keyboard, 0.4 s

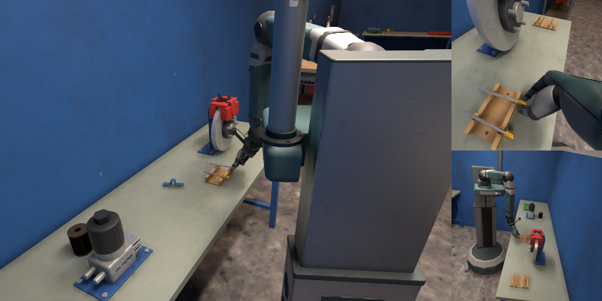R 29 622 1043, -59 80 -7, 40 37 84, 1, tips 15 35 124, 16 58 125, 6 44 67. Base. Camera 671, -1 46 89, 100 1 0

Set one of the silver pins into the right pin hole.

> d38 r68 w33 i4 e2 l1 x1 thumb 1 1 0 middle 0 0 -2
